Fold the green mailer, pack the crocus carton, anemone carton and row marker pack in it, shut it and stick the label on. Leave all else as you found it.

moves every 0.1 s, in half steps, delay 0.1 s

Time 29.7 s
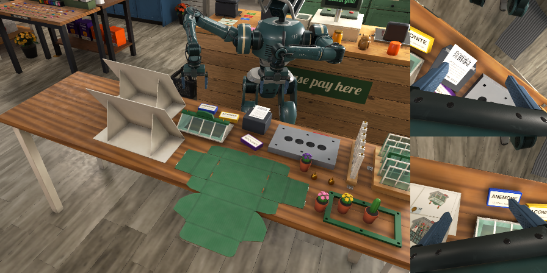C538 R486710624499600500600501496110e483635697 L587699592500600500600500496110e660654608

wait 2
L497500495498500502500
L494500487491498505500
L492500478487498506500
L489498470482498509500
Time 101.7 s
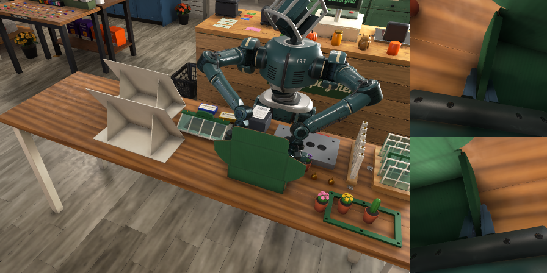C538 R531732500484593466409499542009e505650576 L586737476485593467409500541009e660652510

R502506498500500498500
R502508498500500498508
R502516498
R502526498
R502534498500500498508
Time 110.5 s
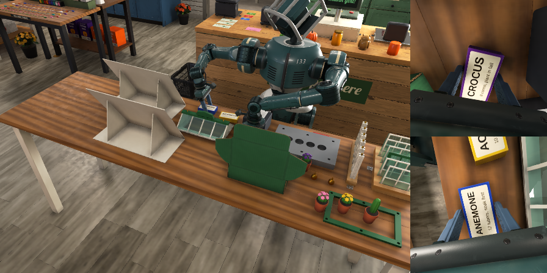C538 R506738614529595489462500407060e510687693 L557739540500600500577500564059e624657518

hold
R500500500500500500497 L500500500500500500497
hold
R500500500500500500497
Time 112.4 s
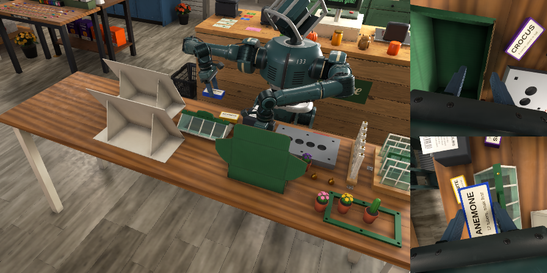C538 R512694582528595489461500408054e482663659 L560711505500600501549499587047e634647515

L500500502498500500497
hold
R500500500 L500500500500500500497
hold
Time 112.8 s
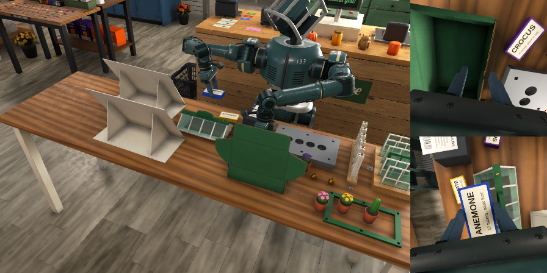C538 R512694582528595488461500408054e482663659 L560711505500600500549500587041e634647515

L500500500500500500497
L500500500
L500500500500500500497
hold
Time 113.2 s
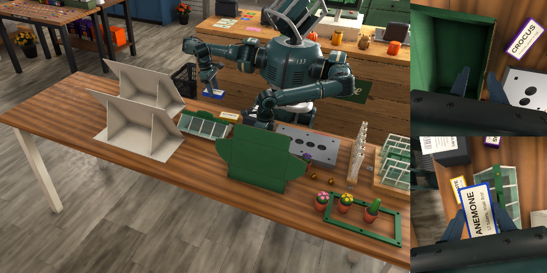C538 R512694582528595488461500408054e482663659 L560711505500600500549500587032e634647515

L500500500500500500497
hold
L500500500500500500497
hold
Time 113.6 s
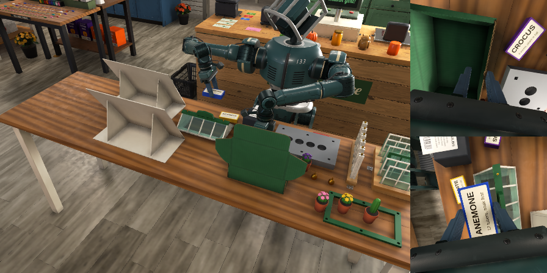C538 R512694582528595488461500408054e482663659 L560711505500600500549500587029e634647515

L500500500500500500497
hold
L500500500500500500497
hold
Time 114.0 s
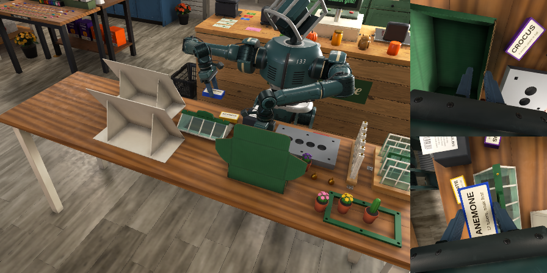C538 R512694582528595488461500408054e482663659 L560711505500600500549500587020e634647515

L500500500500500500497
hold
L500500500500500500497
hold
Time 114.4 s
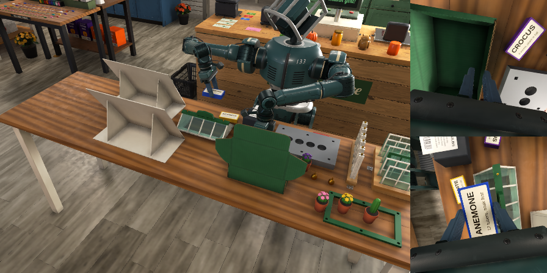C538 R512694582528595488461500408054e482663659 L560711505500600500549500587014e634647515

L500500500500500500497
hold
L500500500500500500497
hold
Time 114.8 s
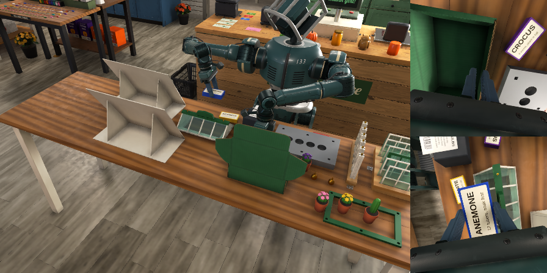C538 R512694582528595488461500408054e482663659 L560711505500600500549500587011e634647515

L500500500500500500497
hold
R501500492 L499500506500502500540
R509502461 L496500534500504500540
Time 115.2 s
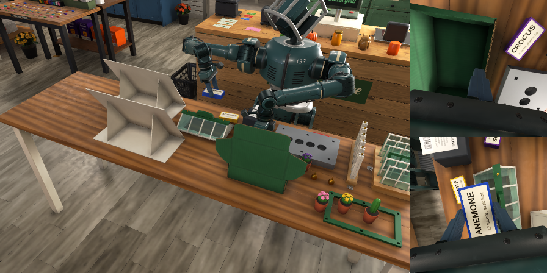C538 R512694582528595488461500408054e482663659 L560711505500600500549500587000e634647515

R515504426 L491500561500508500540
R510512398 L489502583500514500540
R501520380500502498500 L489506596500518500540
R488528372e498462386 L489522596500520500540
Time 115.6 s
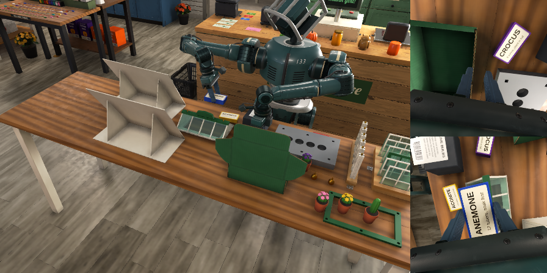C538 R514695568528595488461500408054e479656646 L559711517500600500554500584027e633645516

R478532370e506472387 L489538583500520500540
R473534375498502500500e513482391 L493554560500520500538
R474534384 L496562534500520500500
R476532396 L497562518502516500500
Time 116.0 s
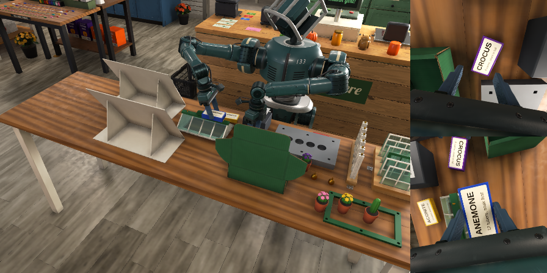C538 R510701541528595489460501408054e480650621 L557718534500600499566501575063e628646518

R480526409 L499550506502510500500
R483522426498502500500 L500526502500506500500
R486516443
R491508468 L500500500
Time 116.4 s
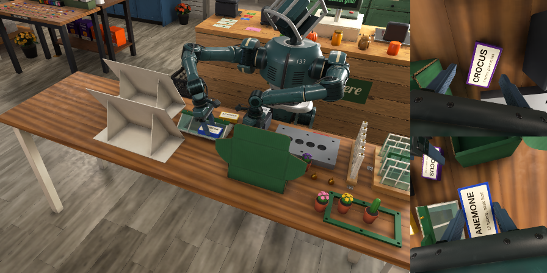C538 R505708520528595488460501409054e486652600 L556729536500600500573500569083e626652517

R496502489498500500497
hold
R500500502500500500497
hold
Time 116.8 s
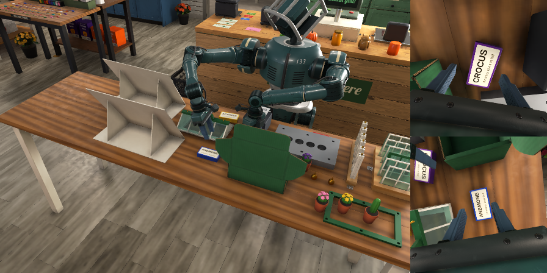C538 R504709517529595488460500409049e487653599 L556729536500600500573500569083e626652517

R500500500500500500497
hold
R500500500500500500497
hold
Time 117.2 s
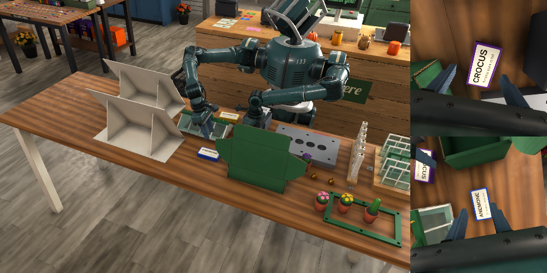C538 R504709517529595488460500408043e487653599 L556729536500600500573500569083e626652517

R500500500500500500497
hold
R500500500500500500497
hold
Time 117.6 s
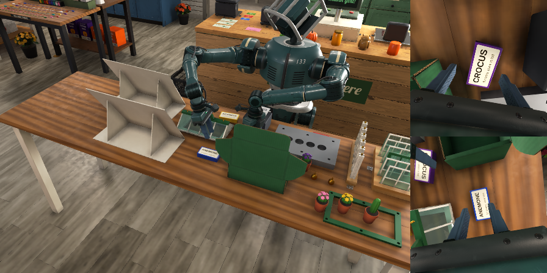C538 R504709517529595488460500408034e487653599 L556729536500600500573500569083e626652517

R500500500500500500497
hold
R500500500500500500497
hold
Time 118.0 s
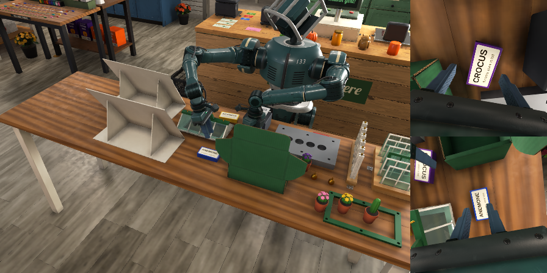C538 R504709517529595488460500408031e487653599 L556729536500600500573500569083e626652517

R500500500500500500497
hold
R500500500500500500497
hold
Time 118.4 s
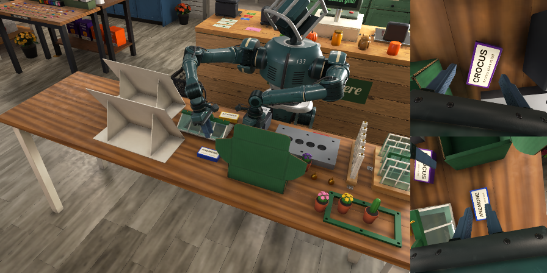C538 R504709517529595488460500409025e487653599 L556729536500600500573500569083e626652517

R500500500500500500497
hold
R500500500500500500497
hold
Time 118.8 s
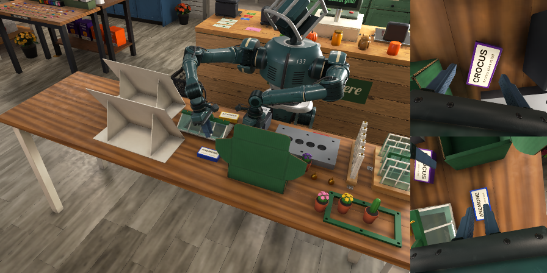C538 R504709517529595488460500409019e487653599 L556729536500600500573500569083e626652517

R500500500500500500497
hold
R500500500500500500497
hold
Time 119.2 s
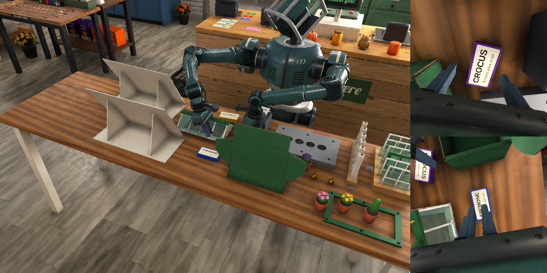C538 R504709517529595488460500409013e487653599 L556729536500600500573500569083e626652517

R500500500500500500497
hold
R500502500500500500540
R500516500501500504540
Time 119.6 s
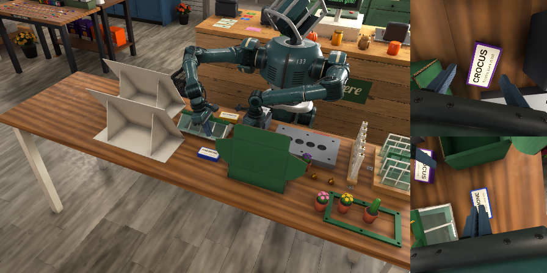C538 R504709517529595488460500409004e487653599 L556729536500600500573500569083e626652517

R500530500505500509540
R502540500506500513540
R500544500507500518540
R500544502509500520540
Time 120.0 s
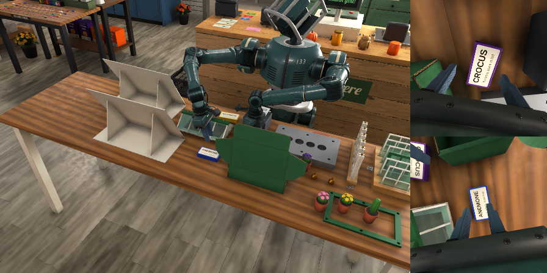C538 R505715517521597491460500408040e488654596 L556729536500600500573500569083e626652517

R500542500509500520539
R502540500507500519500
R502536500507500518500
R500530500507500516500
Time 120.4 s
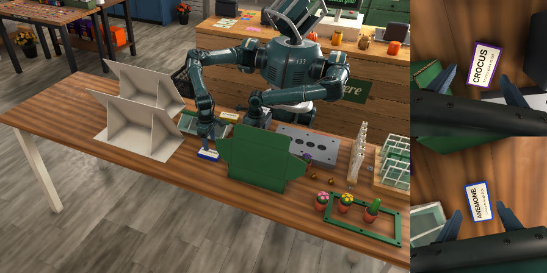C538 R505724518507600497460500409076e491654591 L556729536500600500573500569083e626652517

R498524500504500511500
R500514500
hold
R500500500
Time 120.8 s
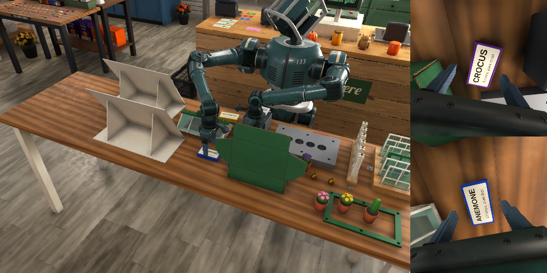C538 R504728518500600500460500409083e492655589 L556729536500600500573500569083e626652517

hold
R500504500 L500502502
R500522500502502500500 L503512509
R500542500502502500497 L505524515500502500500
R500550502 L504532511
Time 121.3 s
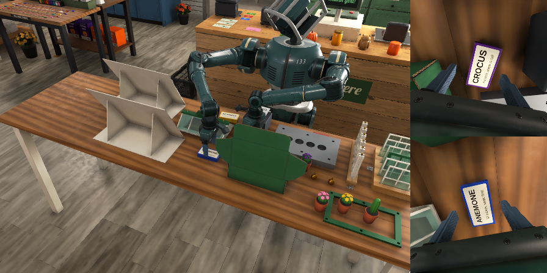C538 R505730517500600500459500409083e492656589 L557729537500600500573500569083e626653517

R500544502 L501536504500502500497
R500524500500500500497 L500534500
L502530500
R500500500498500500497 L500516500
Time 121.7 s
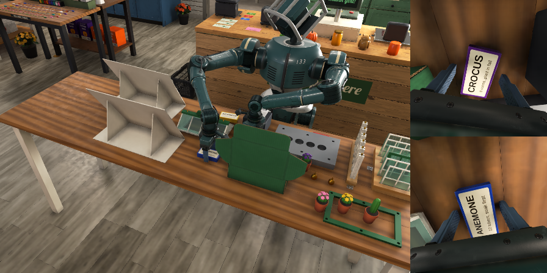C538 R504739518500600501459501409077e493660587 L557737539500600500574500568083e625656517

hold
R500500500500500500497 L500500500500500500497
hold
R500500500500500500497 L500500500500500500497
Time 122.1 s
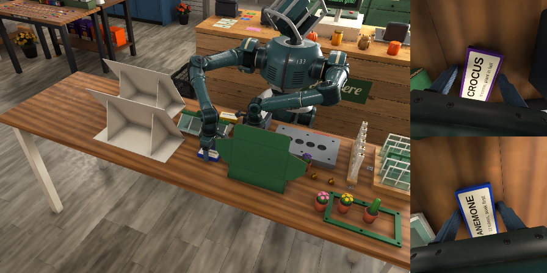C538 R505739518500600500459500409071e493660588 L557739539500600500574500568077e625658517

L500500500
R500500500500500500497 L500500500500500500497
hold
R500500500500500500497 L500500500500500500497
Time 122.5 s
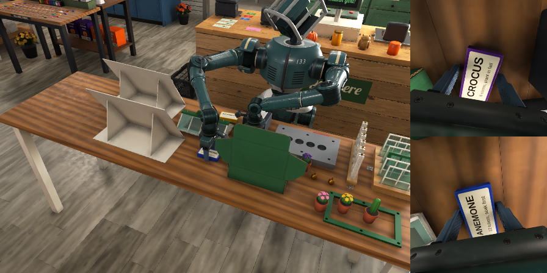C538 R504739518500600500459500409065e493660588 L557739539500600500574500568071e625658517

hold
R500500500500500500497 L500500500500500500497
hold
R500500500500500500497 L500500500500500500497
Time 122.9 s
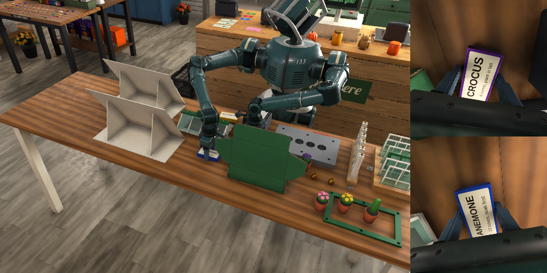C538 R505739518500600500459500409059e493660588 L557739539500600500574500568065e625658517

hold
R500500500500500500497 L500500500500500500497
hold
L500500500500500500497
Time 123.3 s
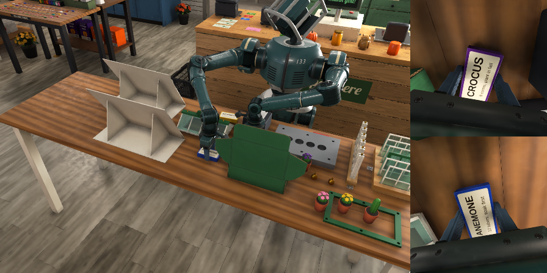C538 R505739518500600500459500409055e493660588 L557739539500600500574500568059e625658517

R500500500500500500497
L500500500500500500497
hold
L500500500500500500497
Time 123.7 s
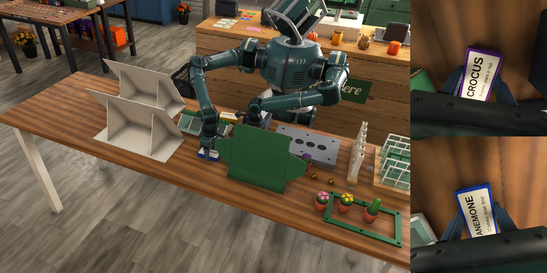C538 R505739518500600500459500409054e493660588 L557739539500600500574500568054e625658517

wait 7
L498500500
hold
hold
hold
R500470500e502476500 L500464502500496500500
R500440500e501462504 L500422500500492500500
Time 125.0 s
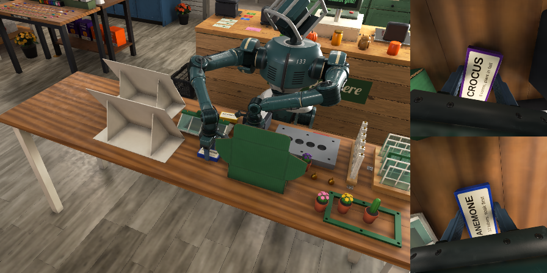C538 R505739518501600500459500409054e493660588 L557738539500600500573500568054e624658517

R500418500e498462510 L501390496500484500500
R500414500 L501384484500480500500
R498416500500498500500 L504408442500478500500
R500426500 L510444396500478498500
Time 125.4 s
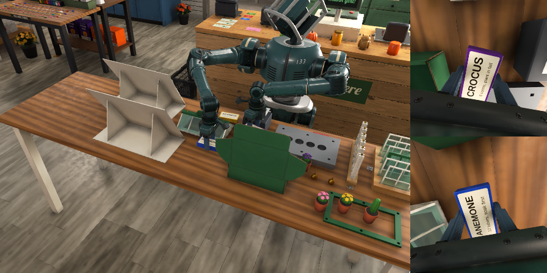C538 R504721518501600500459500409054e492652590 L557716536500600500565501576054e628647518

R500438498 L512476374500478498500
R498452500 L512494374500478500500
R498472500 L512500386500476500500
L510500400500478500500
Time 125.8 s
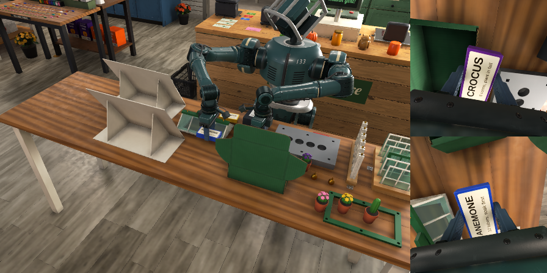C538 R504708518501600500459500409054e493646592 L560711507500600500549500587054e634648515

L508502418498484500500
L505502436498490500500
L502500464498494500500
hold
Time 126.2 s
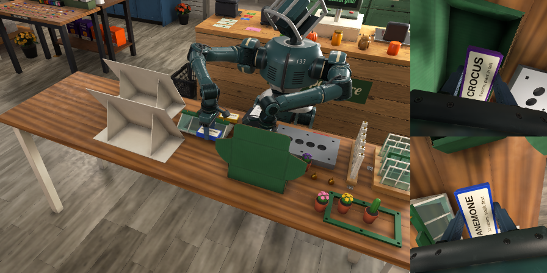C538 R504708517501600500459500409054e493646591 L561711493500600500541500591054e633650515

hold
hold
L498530500
L498562500
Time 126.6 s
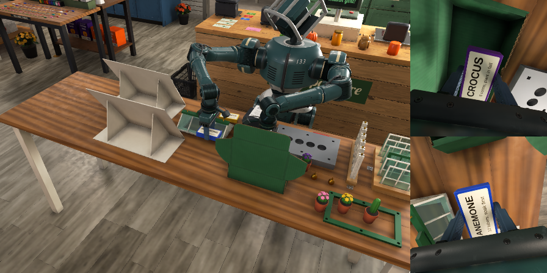C538 R504708518501600500460500409054e493646591 L561711493500600500540500592054e633650515

R500500500 L498580500e494534497
L500578500e496534497
L500570502e494532499
L500560500
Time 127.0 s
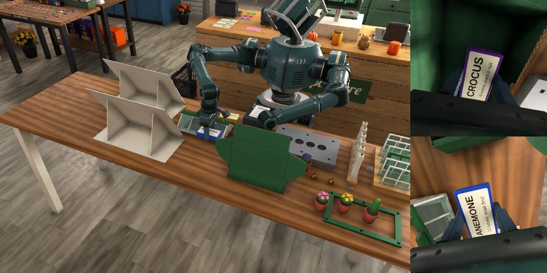C538 R504708518501600500460500409054e493646591 L561728493501600500540500591054e631657514

L500548500
L500536500500500500515
L500522500
hold
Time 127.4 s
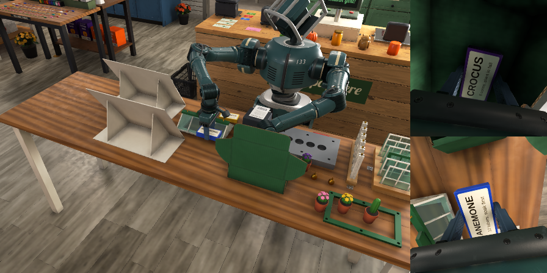C538 R504708518501600500459500409054e493647591 L561738493501600500540500592060e630663514

hold
L500492500
L500454500
L500414500
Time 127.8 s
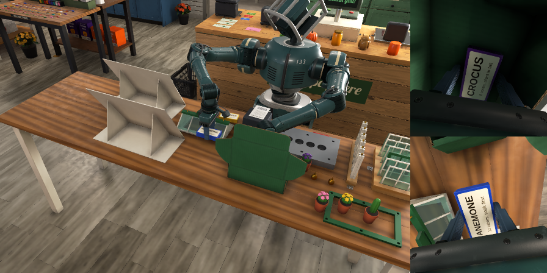C538 R504708518501600500459500409054e493647591 L561737493501600500540500591069e630663514

L500390500
L500394500
L500434500
L500478500
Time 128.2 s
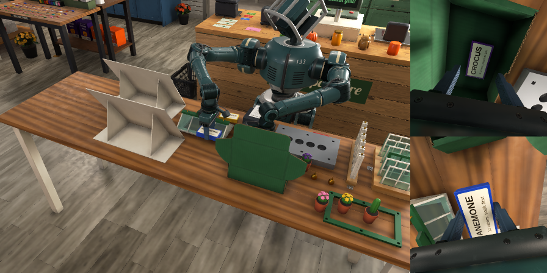C538 R504708518501600500459500409054e493647591 L561715493500600500540500591069e632653515

hold
hold
L528494489
R504500499 L561488474
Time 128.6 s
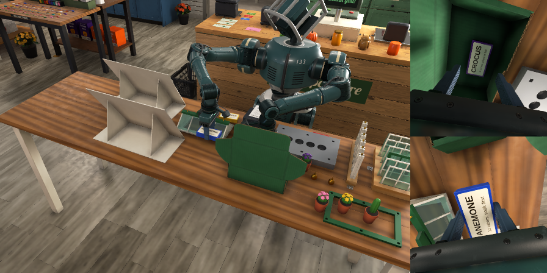C538 R504709518501600500460500409054e493647591 L563714492501600500540500591069e634651514

R535500484 L588486463
R566502469e532490459 L601490459
R586504460 L610490453
R595504456 L614492453
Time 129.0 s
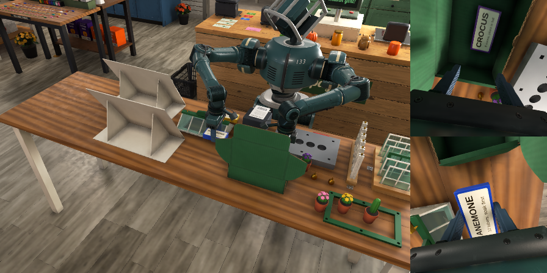C538 R516709512500600500460500409054e499645584 L584711483500600500540500592069e653649511

R599504455 L610492454e589494502
R601504455 L603492457e578494506
R601504455 L590492463e568498508
R599504455500498500500 L579494467e555502508
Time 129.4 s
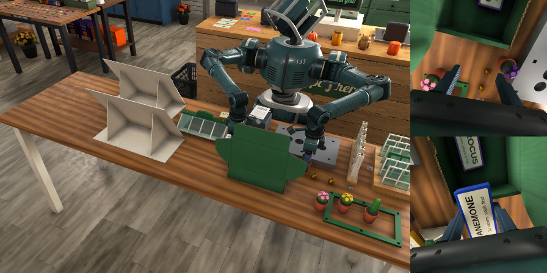C538 R538710502500600500460500409054e512646572 L606709474500600500540500592069e671648511

R597506454 L566496473e543502508
R595514458500500500500 L555498477500498500500
R571540468 L531498487
R542568481
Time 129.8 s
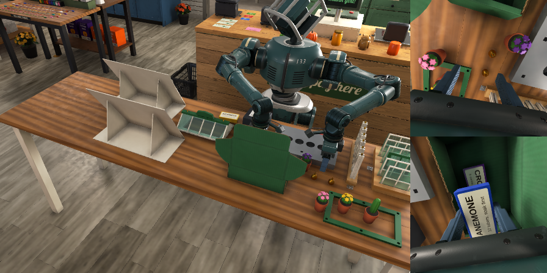C538 R558714493500600500460500408054e529651562 L618709469500600500540500592069e679649513

R516578491
R504572499
R500558500
R500544500500500500515
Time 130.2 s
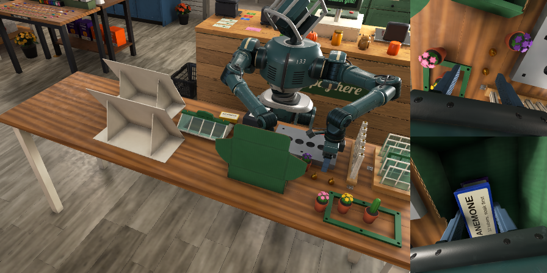C538 R560728492500600500460500408054e531658560 L617708469500600500540500592069e679649513

R500524500 L500500500
hold
hold
R498494500
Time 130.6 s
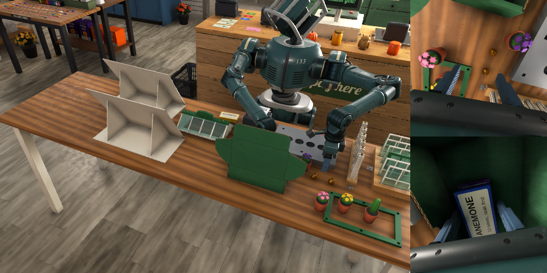C538 R560732492500600500460500408069e532661559 L617708469500600500540500592069e679649513

R498466500
R500434500
R500416500
R500418500
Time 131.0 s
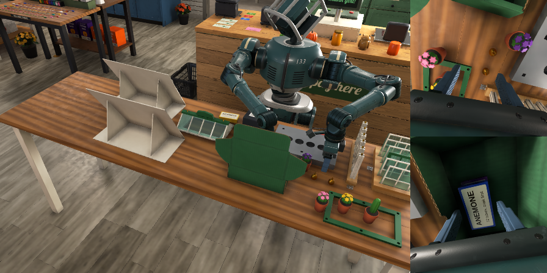C538 R560720492500600500460500408069e531655560 L617708469500600500540500592069e679649513

R498450500
R500484500
hold
R500500500
hold
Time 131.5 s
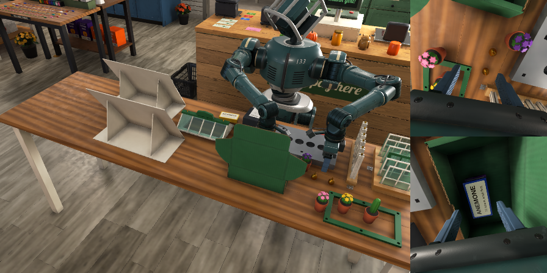C538 R560714492500600500460500408069e531652561 L617708469500600500540500592069e679649513

hold
hold
hold
R500500502
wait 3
R478478519498502500497 L505488509
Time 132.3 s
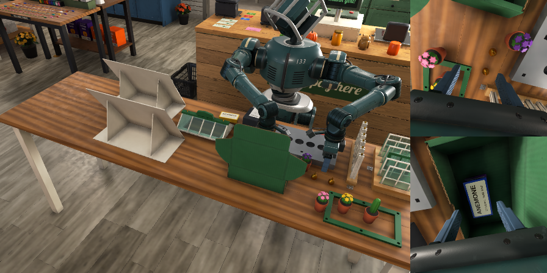C538 R559714492500600500460500408069e531652561 L617708469500600500540500592069e679649513

R457456539496506499500 L509476520
R437438556493518495497e410442563 L510468526
R432430565489526492500 L510470524
R425424570485530491500 L510472522
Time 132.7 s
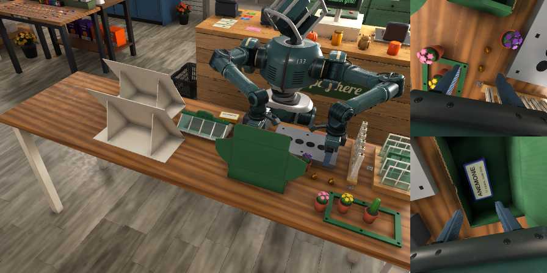C538 R549704501502600495452497412064e519644568 L619703473500600500540500592069e682647514

R422422572485532491500 L511474520
R422420572488532490500 L509476520
R422420572488530488500 L505480515
R420420571488530488500e441484613 L505490509
